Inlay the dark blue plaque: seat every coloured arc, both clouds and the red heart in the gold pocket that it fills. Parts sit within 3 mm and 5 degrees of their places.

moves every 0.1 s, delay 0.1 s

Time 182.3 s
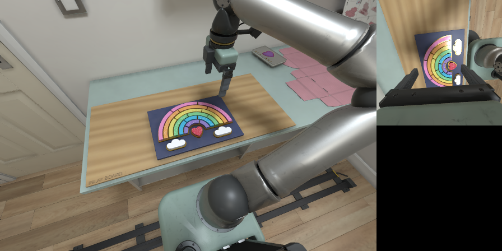C555 R522583352500600500528500404110e591549299 E483555

Re496494496
R500499501
hold
hold
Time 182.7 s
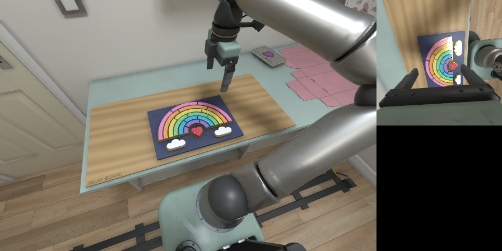C555 R522580354500600500528500404110e589547298 E483555

hold
hold
hold
hold
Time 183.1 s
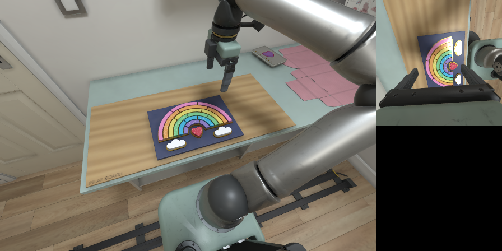C555 R522580354500600500528500404110e589547298 E483555

hold
hold
hold
hold
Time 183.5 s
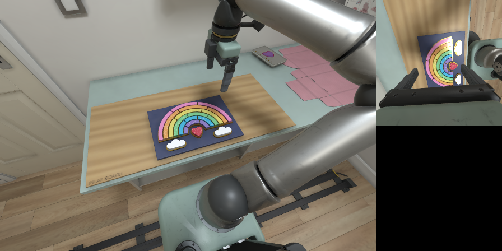C555 R522580354500600500528500404110e589547298 E483555

done
